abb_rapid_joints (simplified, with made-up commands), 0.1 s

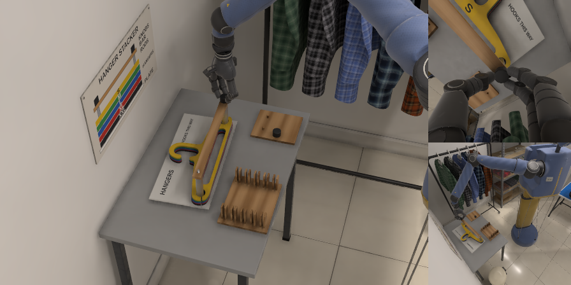R joints 62 113 -117 77 -39 21 160, 36 -1065 948, -1 1 -100, -16 -99 0, 19, tips 0 -20 176, 15 23 177, -15 20 178. Torso joints 926. Base. Camera 1211 302 2504, -45 -55 -71, -75 66 -3
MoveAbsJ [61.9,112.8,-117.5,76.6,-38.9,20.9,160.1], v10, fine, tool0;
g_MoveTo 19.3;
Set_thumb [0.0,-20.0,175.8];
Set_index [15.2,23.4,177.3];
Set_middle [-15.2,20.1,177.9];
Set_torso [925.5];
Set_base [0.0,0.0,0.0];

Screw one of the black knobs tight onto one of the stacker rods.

MoveAbsJ [62.0,112.7,-117.5,76.3,-39.1,21.2,160.4], v20, fine, tool0;
g_MoveTo 25.8;
Set_thumb [0.0,-23.6,176.3];
Set_index [15.2,27.1,177.6];
Set_middle [-15.2,24.1,178.3];
